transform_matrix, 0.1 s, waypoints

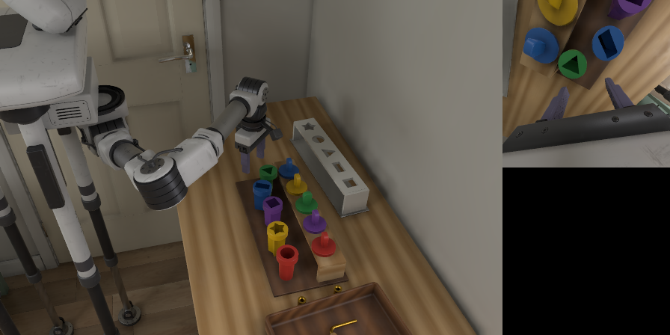R 619 -78 119, 0 -1 -100, -71 -70 0, 68. Camera 378 -1072 943, 18 75 -64, 97 -24 -1
matrix: 0.704 -0.710 0.001 0.619 -0.710 -0.704 -0.007 -0.078 0.006 0.005 -1.000 0.119; gripper: 0.068

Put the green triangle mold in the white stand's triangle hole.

matrix: 0.705 -0.709 0.001 0.638 -0.709 -0.705 -0.008 -0.088 0.006 0.005 -1.000 0.119
